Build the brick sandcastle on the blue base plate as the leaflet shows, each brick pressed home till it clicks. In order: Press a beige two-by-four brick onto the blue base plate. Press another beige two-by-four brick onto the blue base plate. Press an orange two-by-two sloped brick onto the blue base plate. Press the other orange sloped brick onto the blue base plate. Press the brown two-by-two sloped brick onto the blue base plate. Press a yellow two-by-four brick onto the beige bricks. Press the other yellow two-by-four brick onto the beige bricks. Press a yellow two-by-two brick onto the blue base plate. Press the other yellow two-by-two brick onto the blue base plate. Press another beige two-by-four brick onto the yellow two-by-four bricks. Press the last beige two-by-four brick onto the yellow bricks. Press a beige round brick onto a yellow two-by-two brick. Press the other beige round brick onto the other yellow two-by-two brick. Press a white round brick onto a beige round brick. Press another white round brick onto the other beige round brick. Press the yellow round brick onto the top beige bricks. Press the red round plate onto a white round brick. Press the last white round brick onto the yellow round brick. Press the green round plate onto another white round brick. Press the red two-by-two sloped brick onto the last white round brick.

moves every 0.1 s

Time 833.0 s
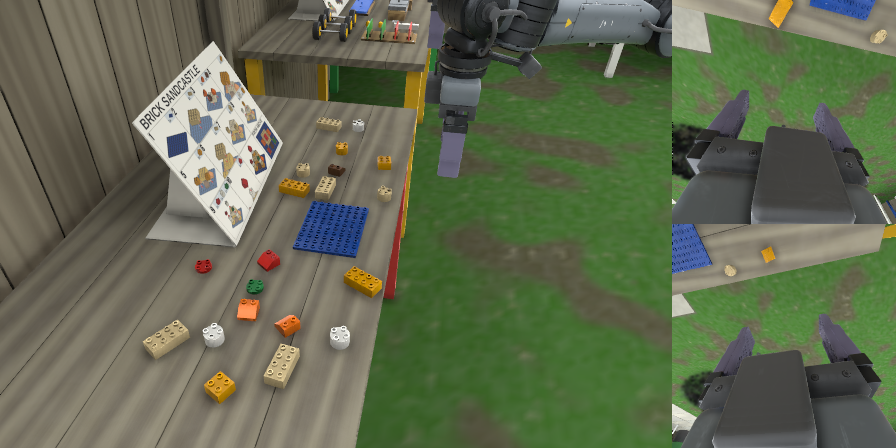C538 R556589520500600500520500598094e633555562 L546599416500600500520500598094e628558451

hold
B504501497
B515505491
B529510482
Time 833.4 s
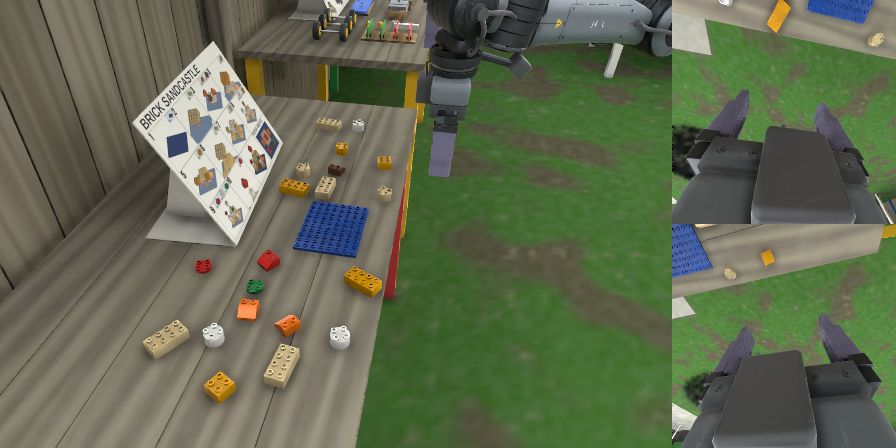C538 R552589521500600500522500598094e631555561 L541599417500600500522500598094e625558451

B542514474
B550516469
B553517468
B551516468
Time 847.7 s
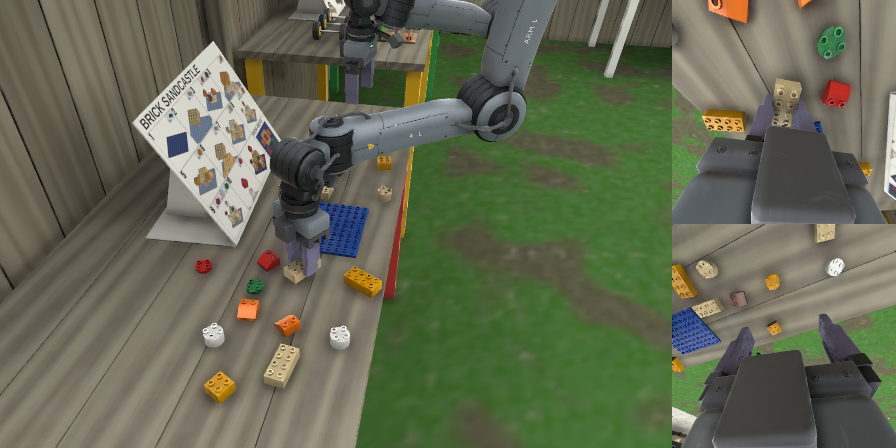C538 R517626534500600500537500593094e601592562 L489657420500600499427500569031e570595452

L504477541501482500500
L507487557501476500500
L508497564501473499500
L507504560500475499500
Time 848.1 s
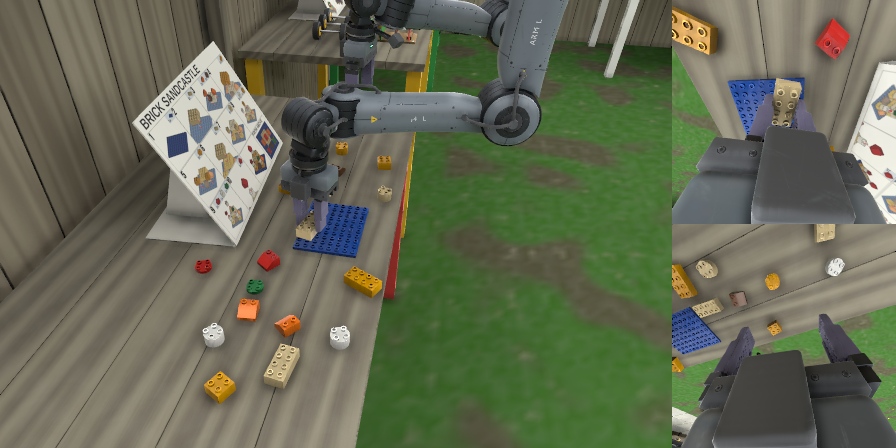C538 R517626535500600500537500593094e601592562 L492653445500600500407500538031e576595449

L505508549500479500500
L503514530501487500500
L501518514501494500500
L500513505
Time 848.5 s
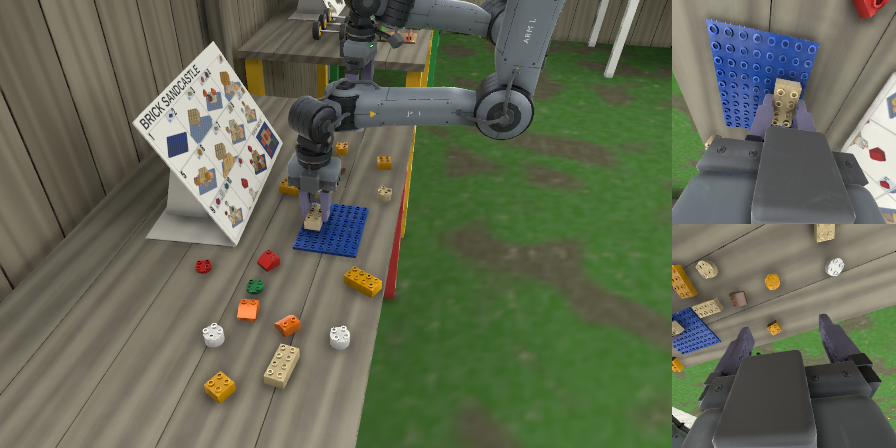C538 R517626535500600500536500593094e601592562 L493659457500600500402500521031e576596455

L500505501
L500501499
hold
hold
hold
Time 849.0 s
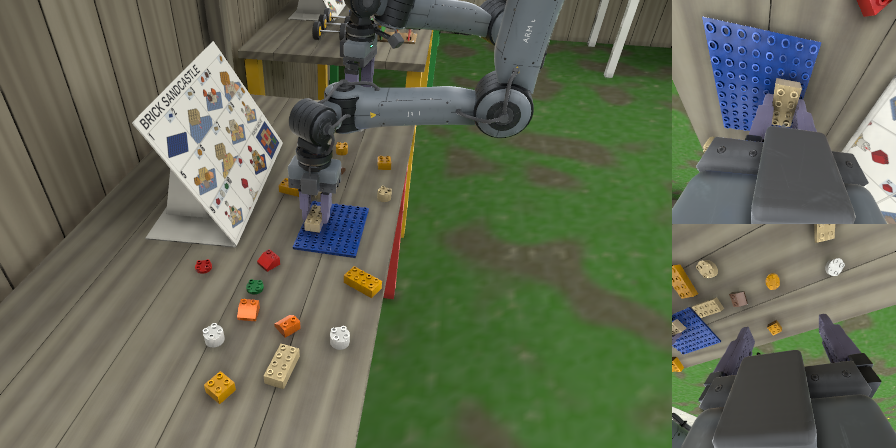C538 R517626535500600500537500593094e601592562 L493660457500600500402500521031e576596456

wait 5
L501501500500499500500
L502501500
L502502500
L501503500
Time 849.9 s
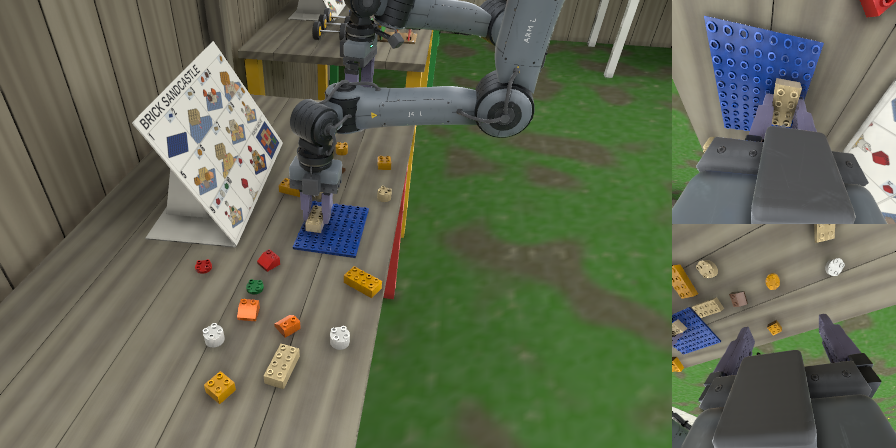C538 R517626535500600500537500593094e601592562 L494660457500600500402500521031e577596457

L501506500
L501508500
L502510501
L503512501
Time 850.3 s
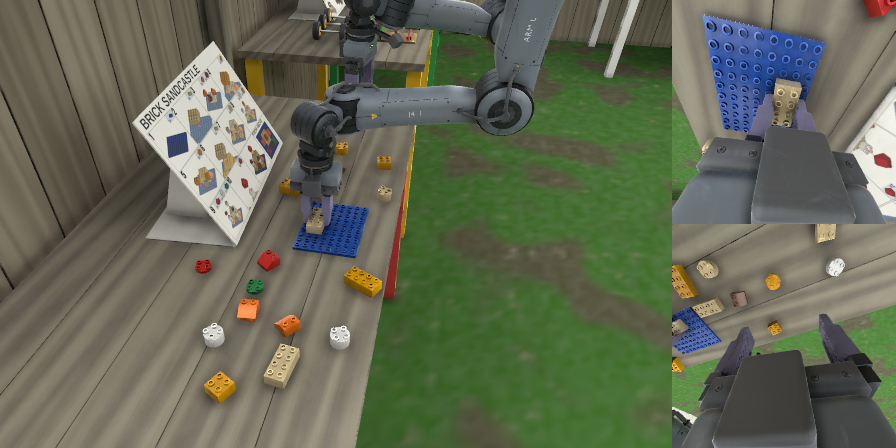C538 R517626534500600500536500593094e601592562 L494661457500600500402500520031e577595459

L503511501
hold
hold
L502505500500500500510
L500501500500500500506
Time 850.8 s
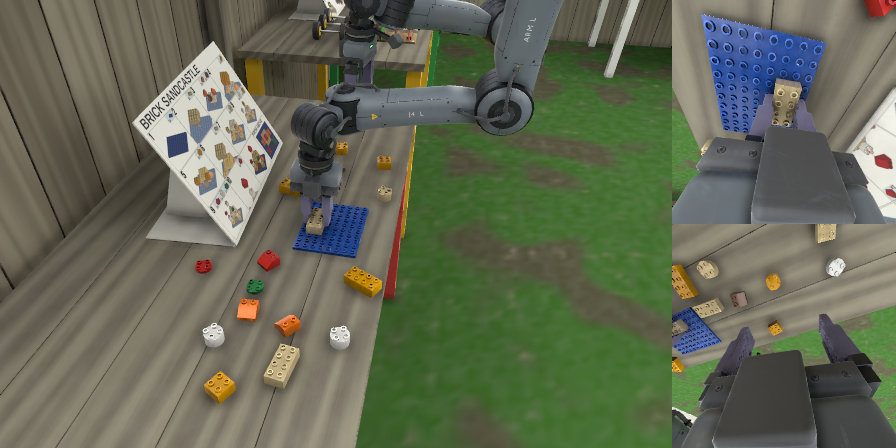C538 R517626534500600500536500593094e601592562 L494661457500600500402500520031e577596459

L500500500
hold
hold
hold
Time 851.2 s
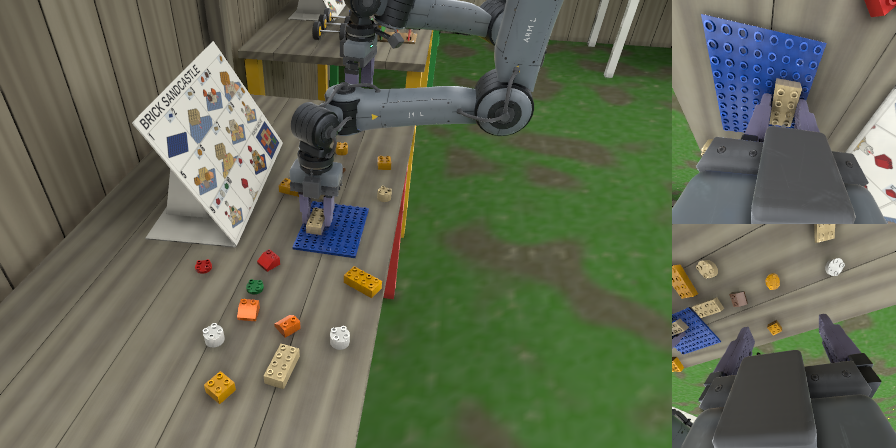C538 R517626535500600500537500593094e601592562 L494661457500600500402500520037e577596459

hold
hold
L500490500
L499480498500501500540
L498482487500506500540
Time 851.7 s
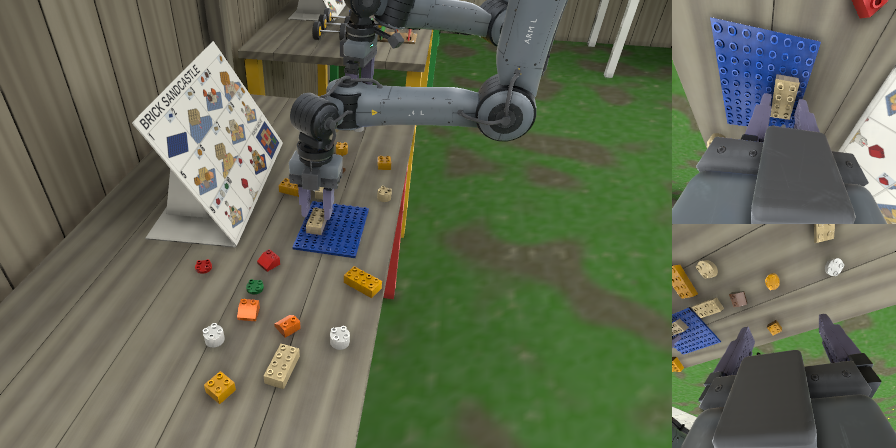C538 R517626535500600500537500593094e601592562 L494657457500600500402500521037e577596453

L498488475500513500540
L496494461500522500540
L494498448500529499527
L493500441500532500500
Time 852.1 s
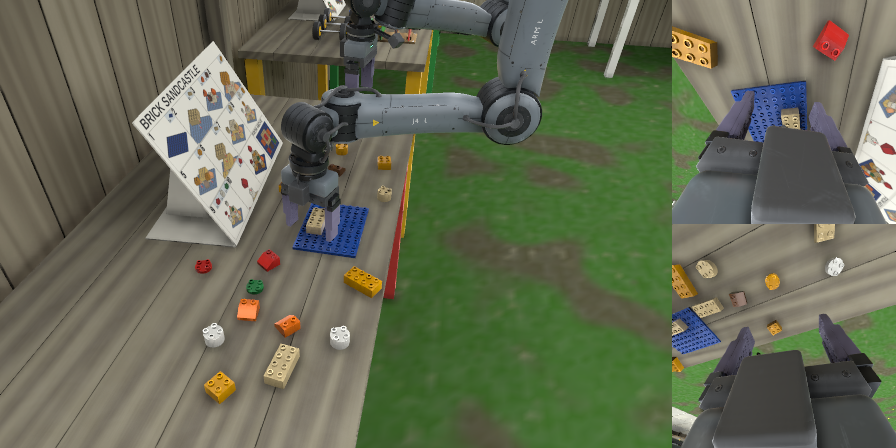C538 R517626535500600500537500593094e601592562 L491654437500600500417500556080e577596450

L493500439500532500500
L494500440499533500500
L493500439499533500500
L493500439500533500500
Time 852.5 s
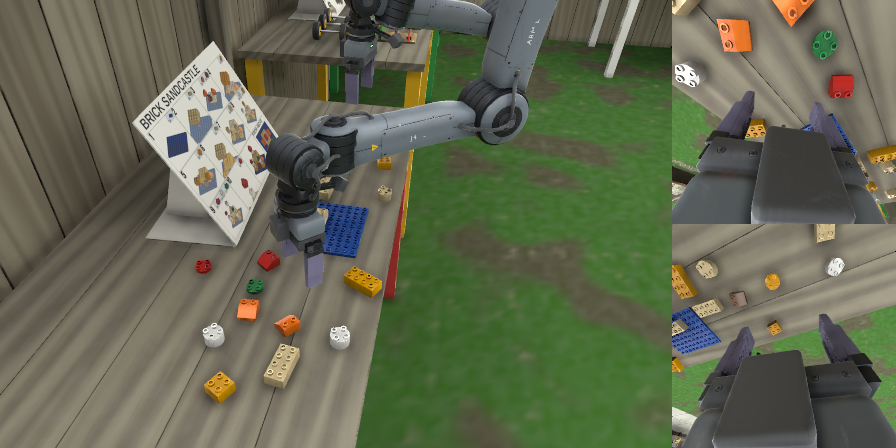C538 R517626535500600500537500593094e601592562 L488654409500600500455500589080e570595449

L493499439500533501500
L493499439499533501500
L493500440499533500500
L493500442500532500500
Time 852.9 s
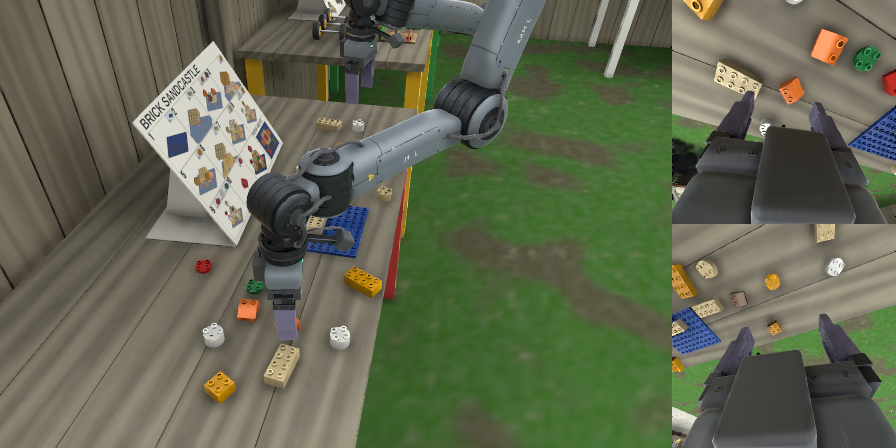C538 R517626535500600500537500593094e601592562 L485654386500600500499500600080e558591439

L494500447500529500500
L496505462499521500500
L498511477499512501500
L500510491500506501500
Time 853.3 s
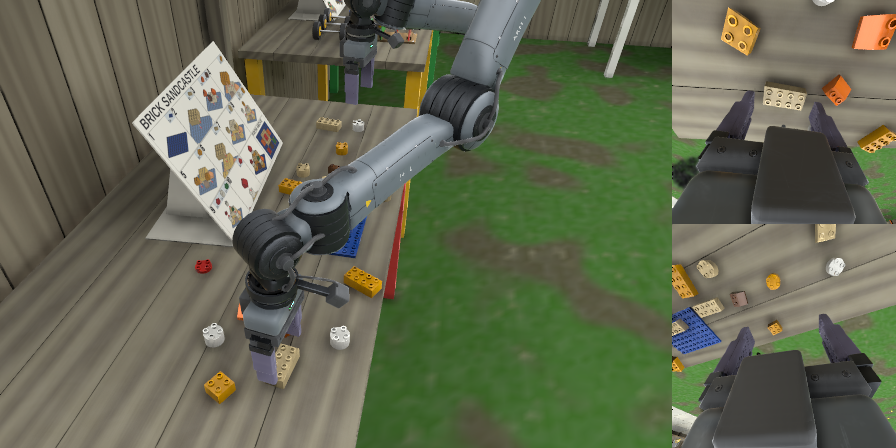C538 R517626534500600500536500593094e601592562 L483657368500600501532500595080e550586427

L500505498
hold
hold
L500500500
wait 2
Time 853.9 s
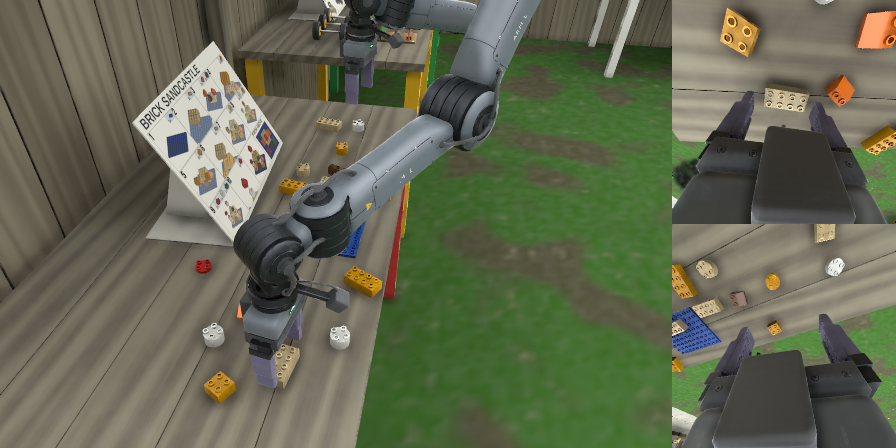C538 R517626535500600500536500593094e601592562 L483657367500600500533500594080e550585426

L501503501500499500500
L502506502
L502510502500499499500
L501512500499499500460
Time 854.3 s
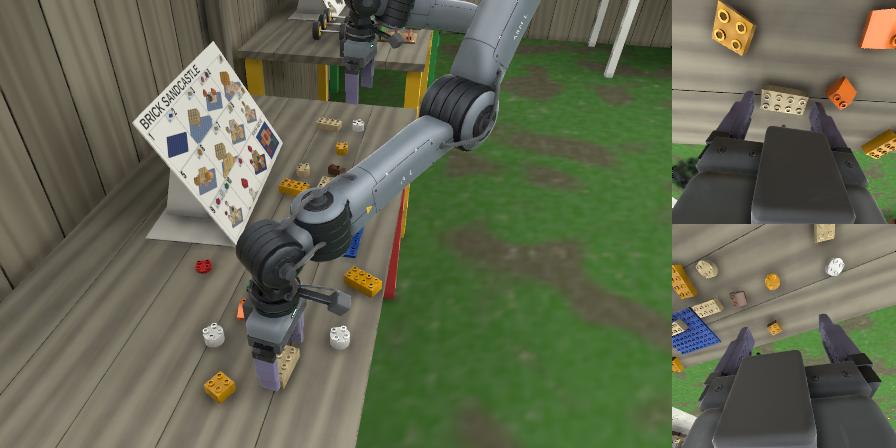C538 R517626535500600500537500593094e601592562 L484661368500600500532500595080e550585426

L500509499499500500460
L500505500500500500460
L499502500
L500502501
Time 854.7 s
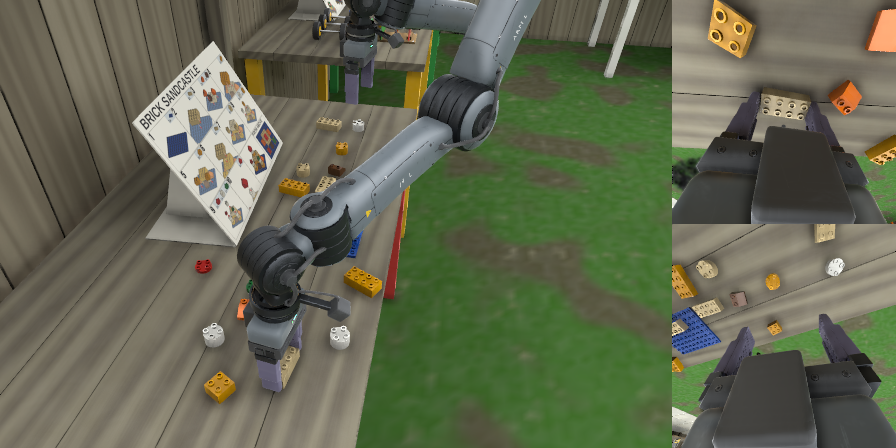C538 R517626535500600500536500593094e601592562 L483663368500600500531500595063e550585425

L500501501500500500460
L500501501500500500490
L500501500500500500490
L500501500500500500490
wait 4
L501490501
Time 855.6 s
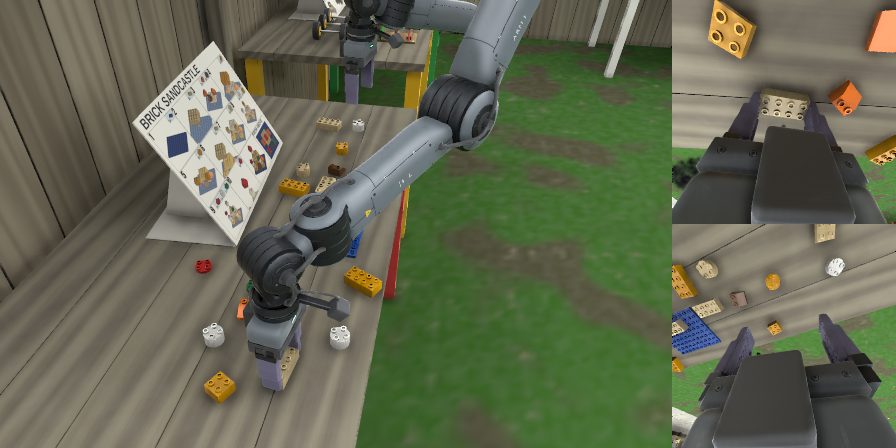C538 R517626534500600500537500593094e601592562 L483662368500600500531500595063e549585425

L501479502
L501474505
L502475512
L506485528501499500500
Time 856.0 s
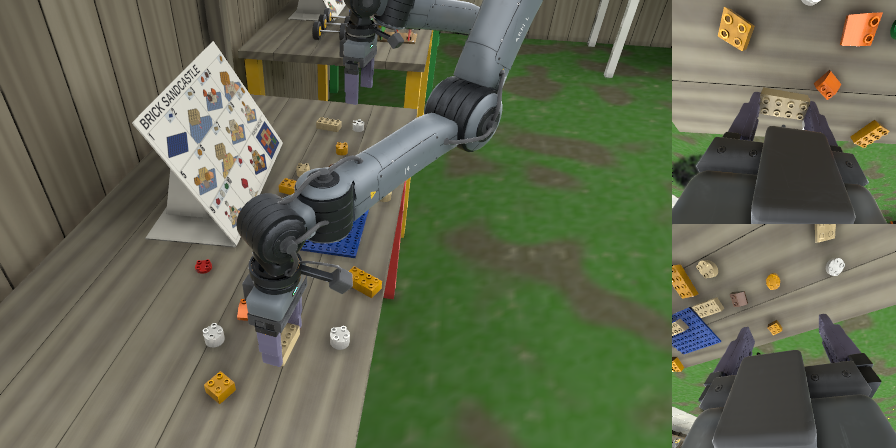C538 R517626534500600500537500593094e601592562 L484652370500600499531501595063e553588430

L510496543501498500500
L512501554500498499500
L513501560500498499500
L512501561500498500500
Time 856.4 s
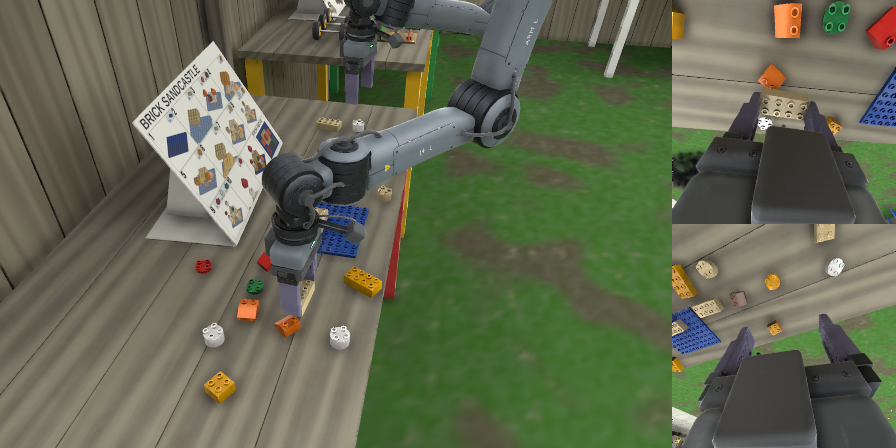C538 R517626535500600500537500593094e601592562 L490651397500600499528501596063e564594444

L512501560501498500500
L513501560501498500500
L513500561500498500500
L513500560500498500500
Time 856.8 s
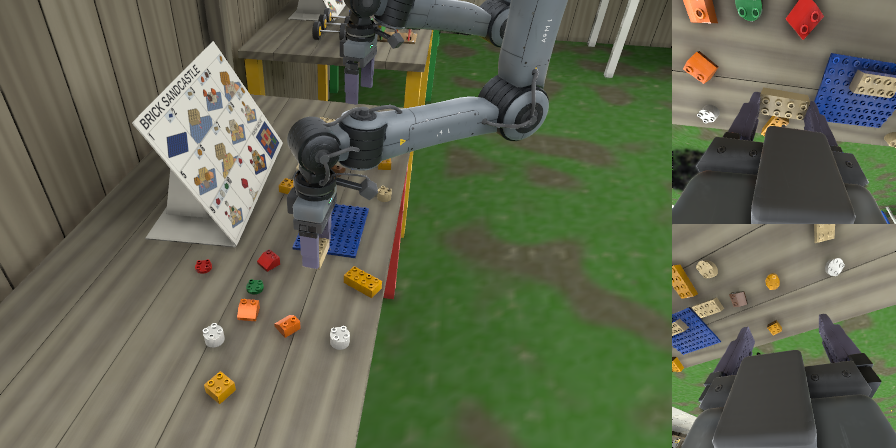C538 R517626535500600500537500593094e601592562 L495651420500600499525501597063e580596454

L512501560501497500500
L511501559
L511501556501498500500
L509505544
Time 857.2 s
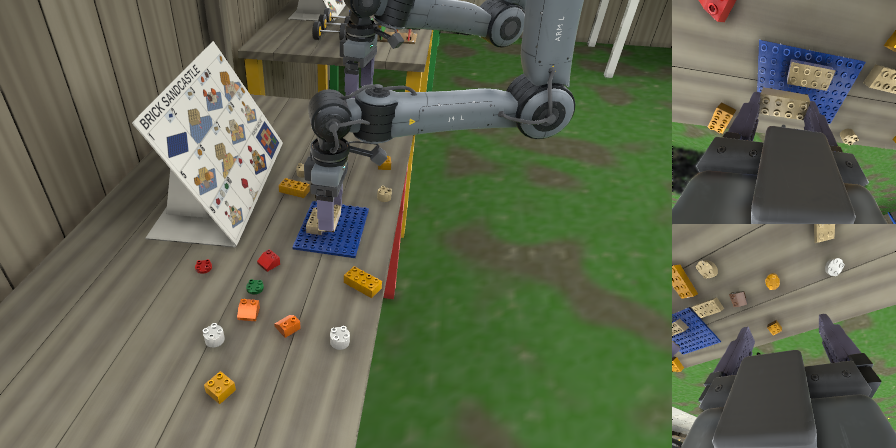C538 R517626535500600500537500593094e601592562 L501652449499600500521500598063e591595454

L506510529500499500500
L503516515
L501519504
L500514500
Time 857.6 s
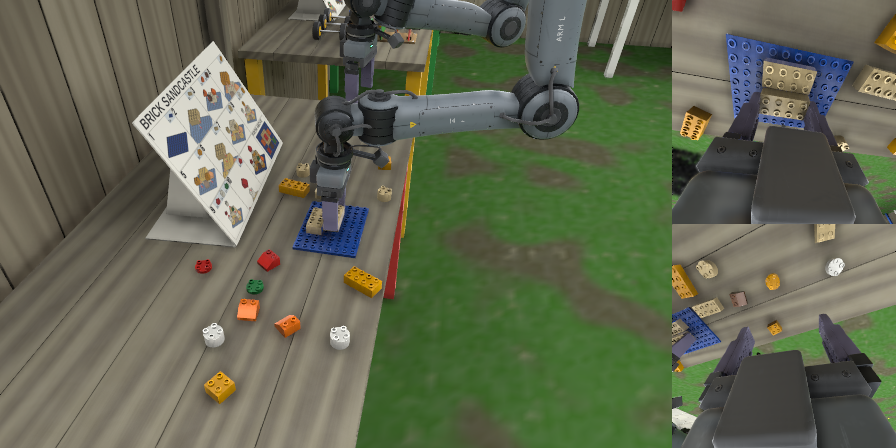C538 R517626535500600500536500593094e601592562 L503659455500600500521500598063e593595453

L499506500
hold
hold
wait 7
L499500500
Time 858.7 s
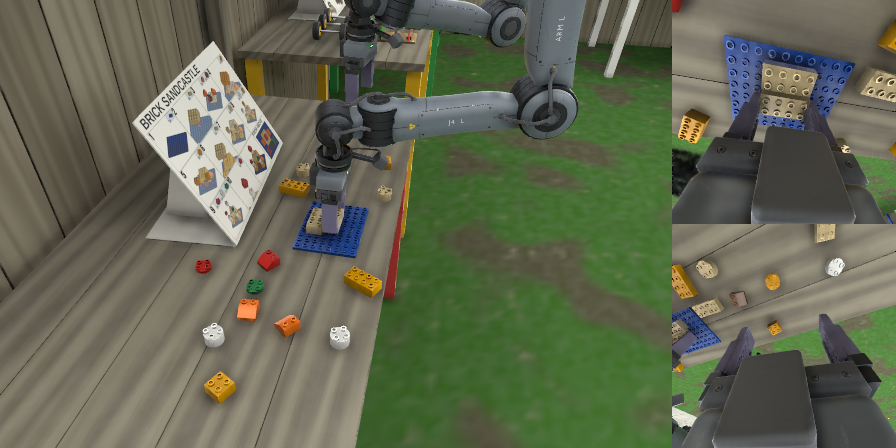C538 R517626535500600500537500593094e601592562 L502660455500600500521500598063e593595454

L498501500
L499502499
L500503499
L501506500
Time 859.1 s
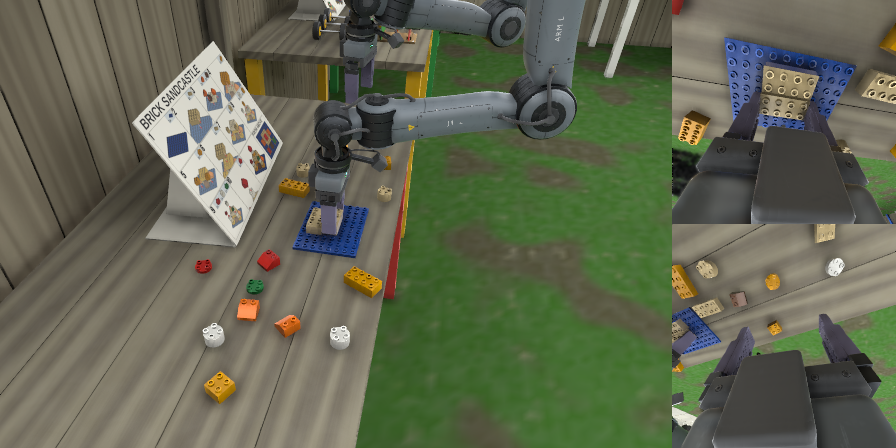C538 R517626535500600500537500593094e601592562 L502660455500600500521500598063e592595454

L502508501
L503511501500500500500
L504513501
L504511501
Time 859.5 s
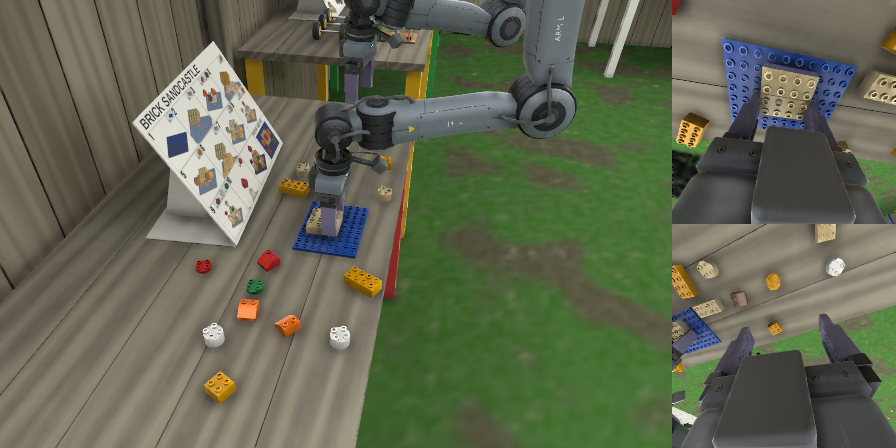C538 R517626534500600500536500593094e601592562 L502661455499600500521500598063e592595454

hold
hold
L502505501500500499510
L501501501500500499506
L500500501
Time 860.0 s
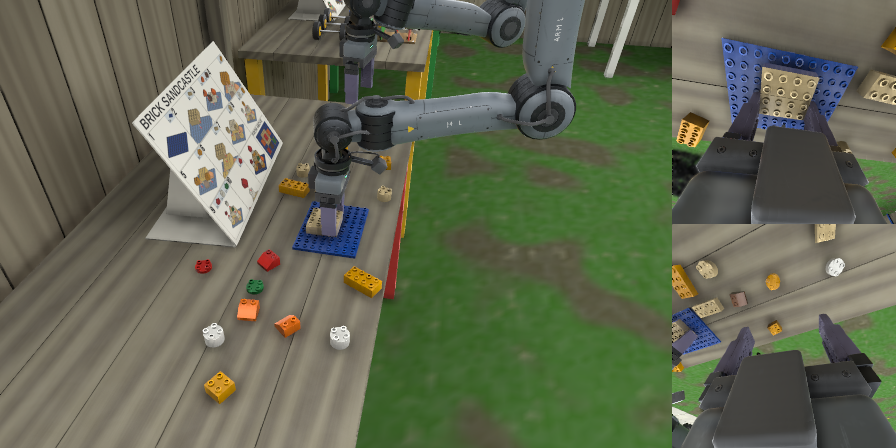C538 R517626534500600500537500593094e601592562 L502661455500600500521500598063e592595454

L500500500
hold
hold
hold
hold
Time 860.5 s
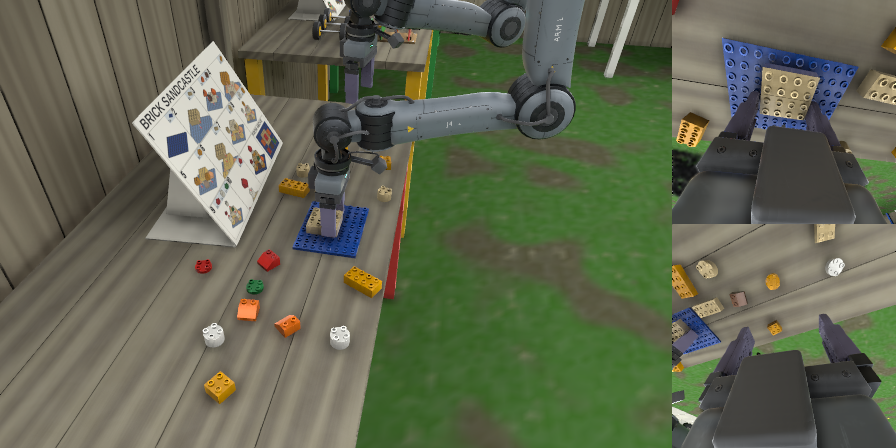C538 R517626535500600500537500593094e601592562 L502661455500600500521500598069e592595454

L500490500
L499480498500501500479
L493482488500508500500
L486488477500516500500
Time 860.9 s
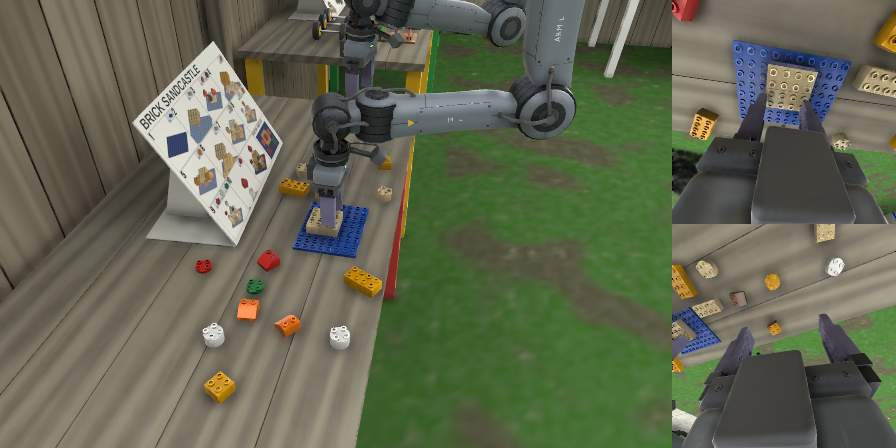C538 R517626535500600500536500593094e601592562 L501655452500600500526500597048e591595454

L476494463500526500500
L469498450500535500500
L466499443500540500500
L465500442500541500500
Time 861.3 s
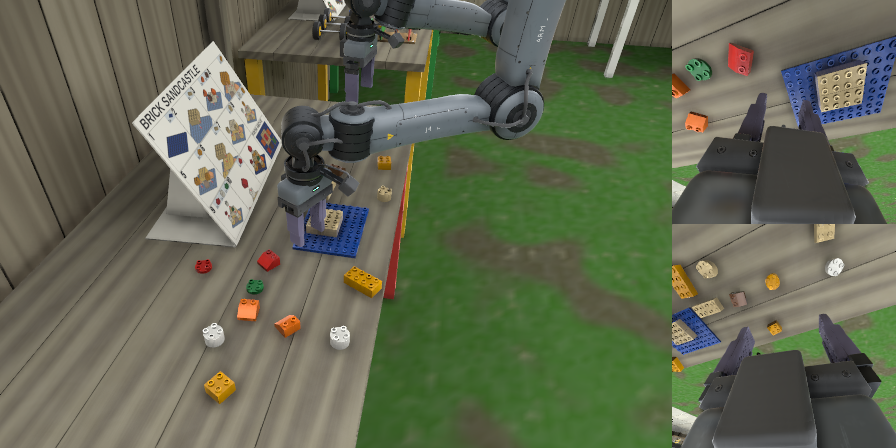C538 R517626535500600500537500593094e601592562 L488654432500600500569500572048e575596454

L465500442500541500500
L466499443499541500500
L467499445499539501500
L470501450500535501500e462481462
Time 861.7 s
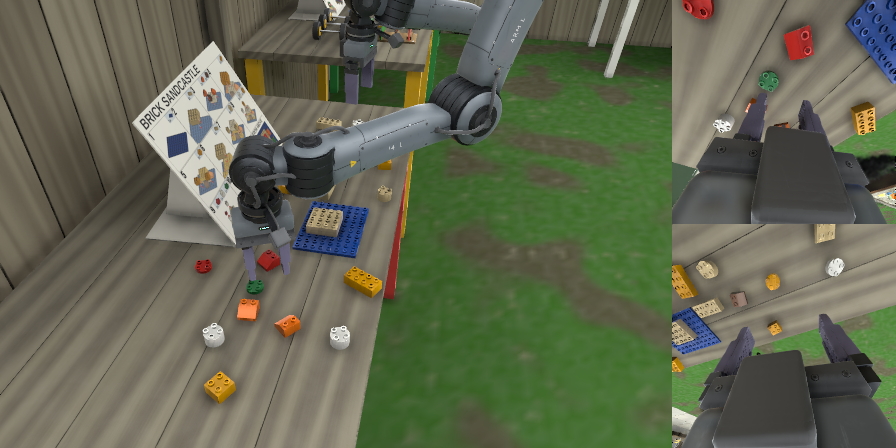C538 R517626535500600500536500593094e601592562 L474654410501600500597499525048e554591440

L478506463500527500500
L487511478500516500500
L495510490500507501500
L499505498499502501500
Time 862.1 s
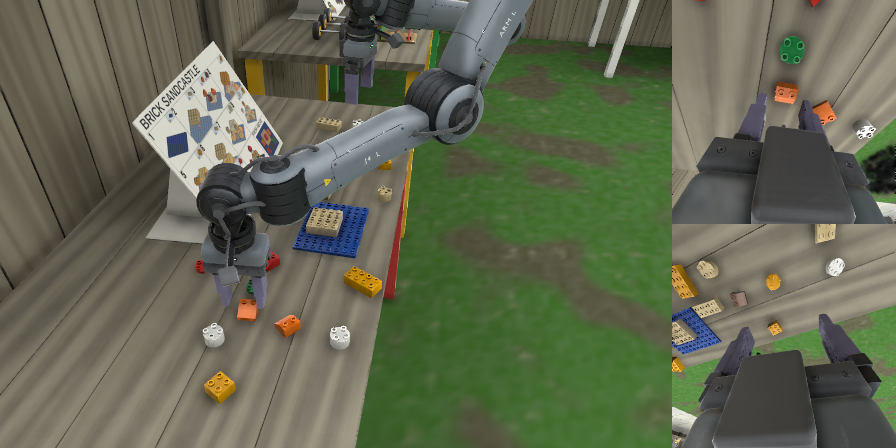C538 R517626534500600500536500593094e601592562 L465657395500600501599500490048e545584429

hold
hold
hold
hold
hold
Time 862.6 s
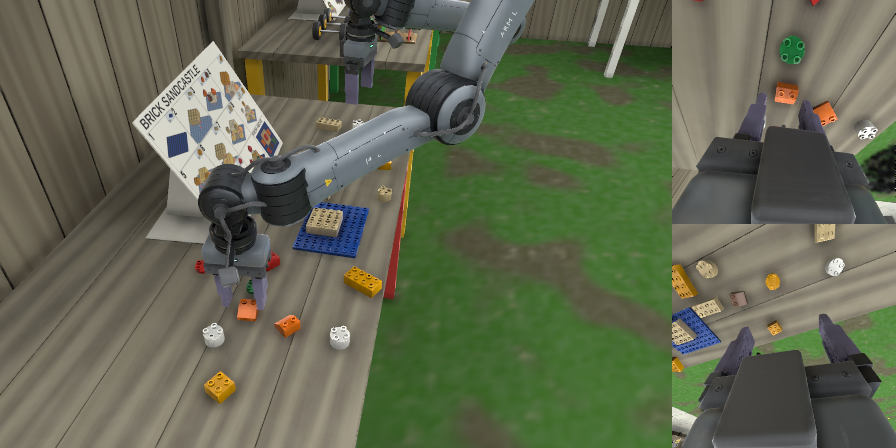C538 R517626534500600500536500593094e601592562 L465657396500600500599500489048e545584429

hold
L501503500
L502507500500499500500
L502511500
L501513500500500500460
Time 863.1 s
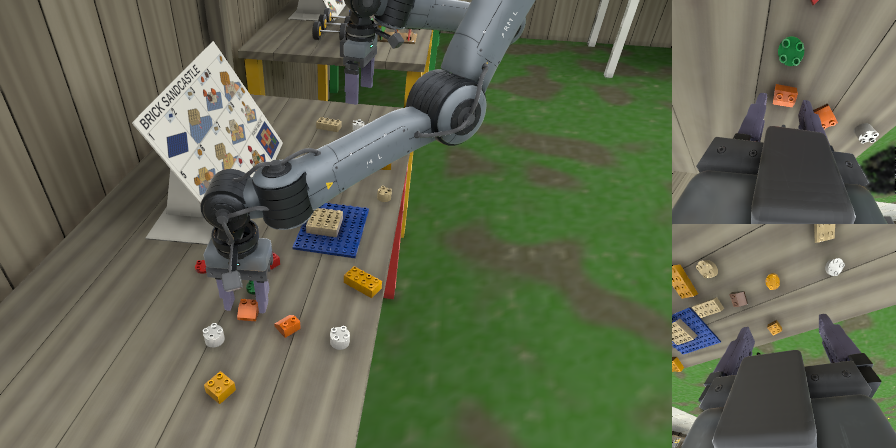C538 R517626535500600500536500593094e601592562 L466660396500600500600500490048e545584429

L500510500500500500460
L500506501500500500460
L500503501500500500460
L500501500500500500469
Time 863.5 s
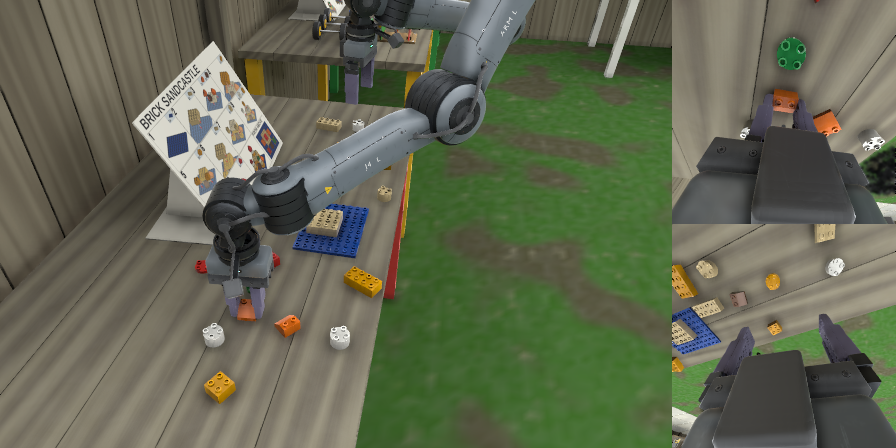C538 R517626534500600500536500593094e601592562 L466663396500600500600500490031e545584428

hold
hold
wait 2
L502491503
L504480507
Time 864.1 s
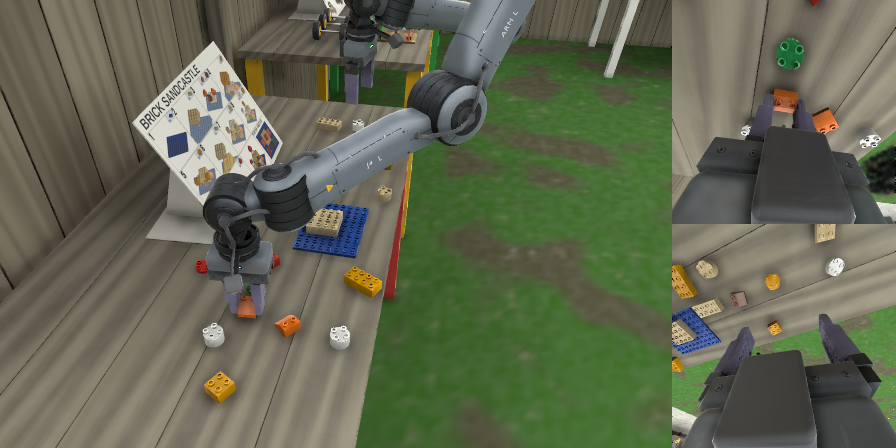C538 R517626534500600500537500593094e601592562 L466660397500600500600500490031e546584429

L511475519500501500500
L518476531500502500500
L526486541500503499500
L530496548501503499500
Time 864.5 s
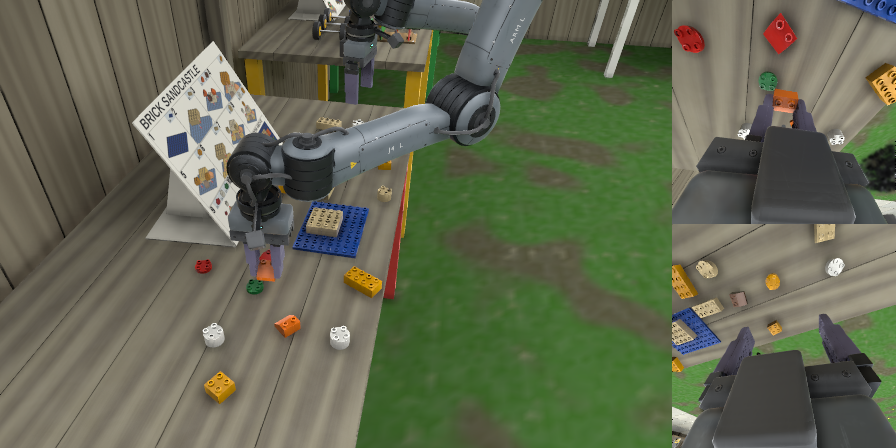C538 R517626535500600500537500593094e601592562 L474652408500600499599500487031e555591441

L531500550501503499500
L531501551500504500500
L530501550500504500500
L528501546501503499500
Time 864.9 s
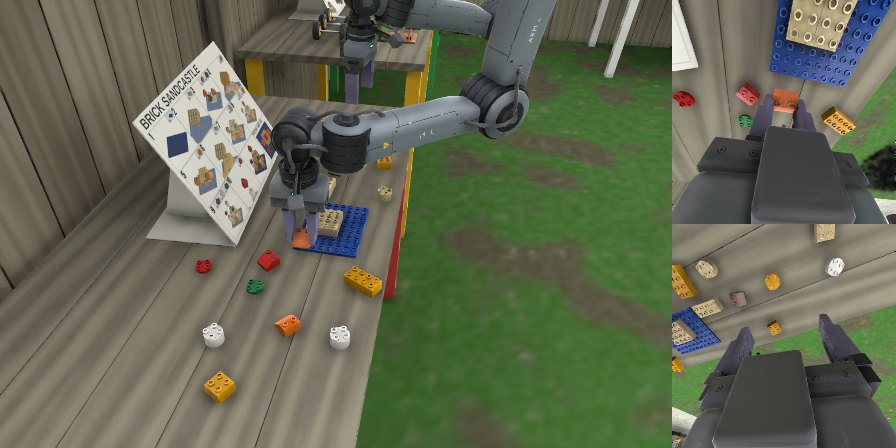C538 R517626535500600500537500593094e601592562 L489652433500600500598500481031e571595455

L522504536501502499500
L514509525
L507516513500501500500
L502520504
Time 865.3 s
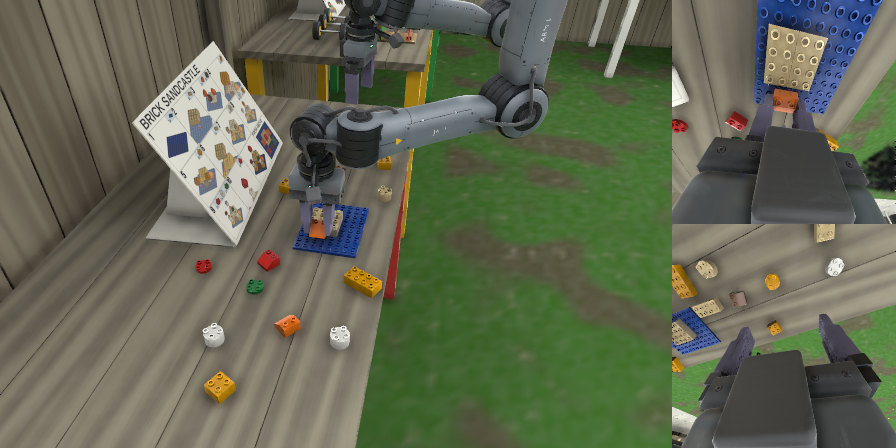C538 R517626535500600500537500593094e601592562 L495657443500600500598500480031e580596456

L500514500
hold
L500501500
hold
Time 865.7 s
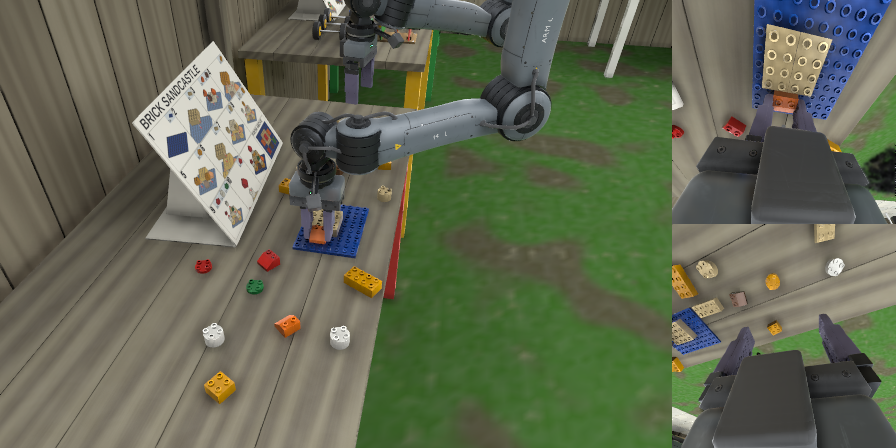C538 R517626535500600500537500593094e601592562 L495660443500600500598500480031e581596453

hold
hold
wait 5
L500500502
L500501503
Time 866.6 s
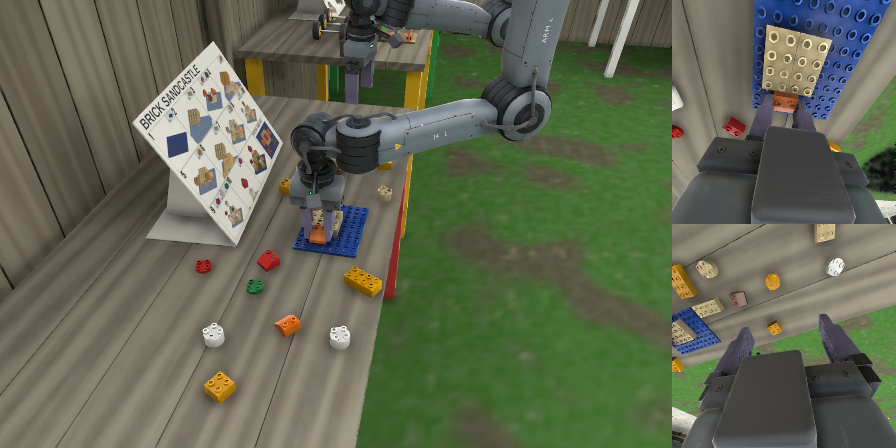C538 R517626535500600500537500593094e601592562 L495660443500600500598500480031e581596453

L500502502
L500503501
L501505500
L501507500
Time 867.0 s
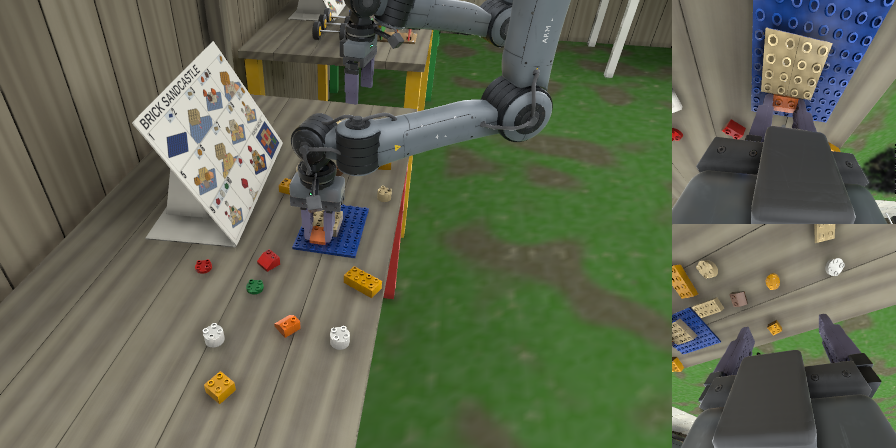C538 R517626535500600500537500593094e601592562 L495661443500600500598500479031e581596453

L502508500
L502508500
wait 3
L501504500500500500510
L501501500500500500506
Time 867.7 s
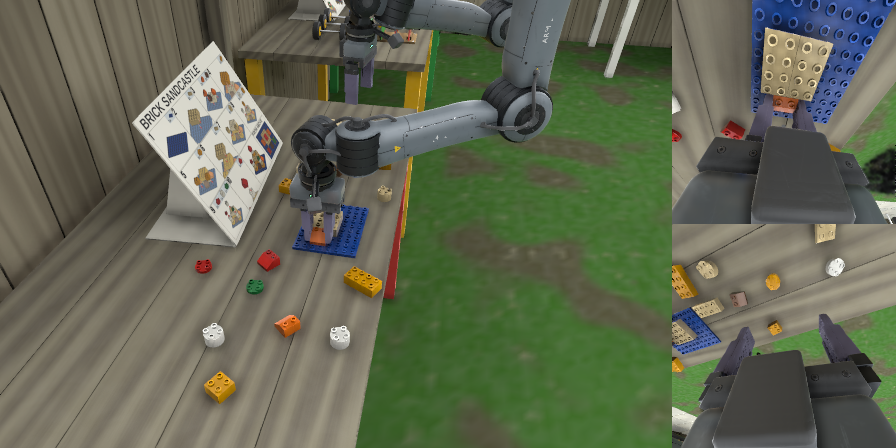C538 R517626534500600500537500593094e601592562 L495662443500600500598500479031e581596452

L500500500
hold
hold
hold
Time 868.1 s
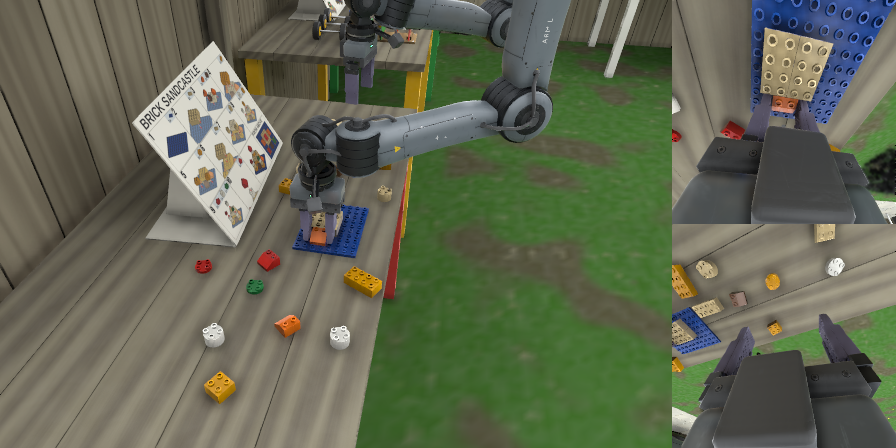C538 R517626535500600500537500593094e601592562 L495662443500600500598500479037e581596452

hold
hold
L500490499
L500481497500499500511
L497482488500494500500
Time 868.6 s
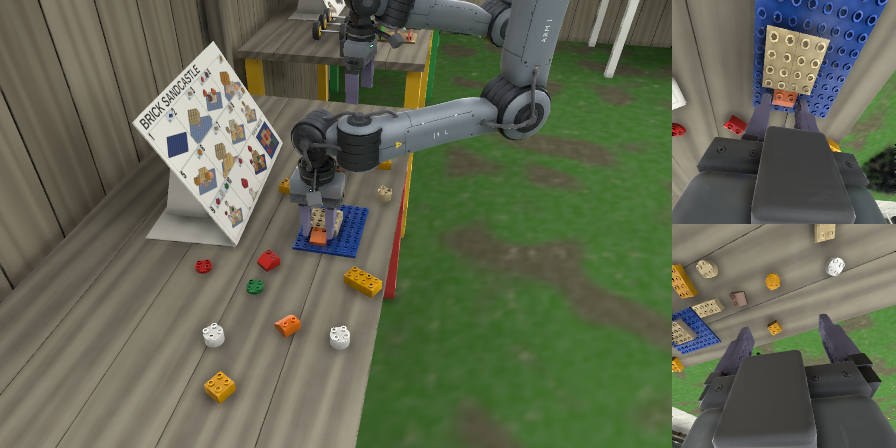C538 R517626534500600500536500593094e601592562 L495657443500600500598500480037e581596455

L494488474500487500500
L490493455500479500500
L488498441500472500500
L486500434500469500500
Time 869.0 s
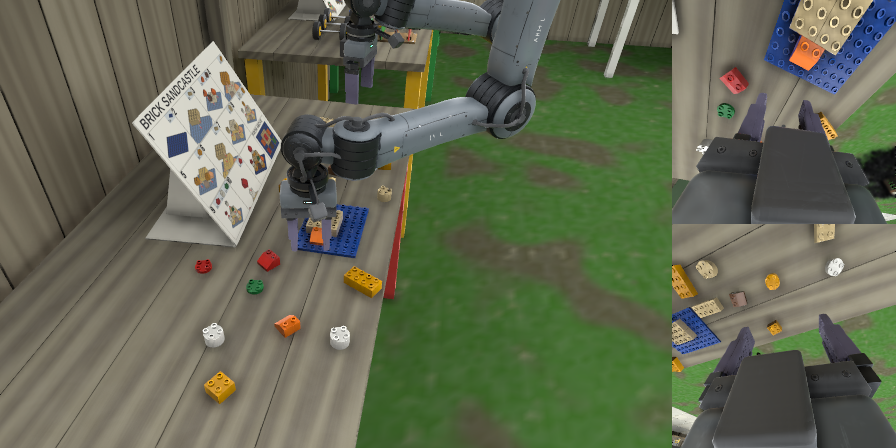C538 R517626535500600500536500593094e601592562 L492654428500600500600500505048e573595454

L486500433500468500500
L486500436499469500500
L487500442499472500500
L491505456499480500500
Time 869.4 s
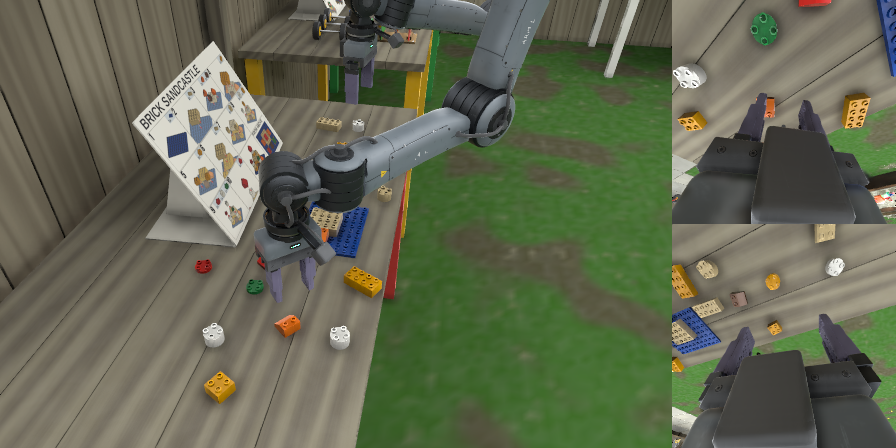C538 R517626534500600500537500593094e601592562 L485654399500600501586500550048e561593442

L495510473499488500500
L498509489499494500500
L499505498500498500500
hold
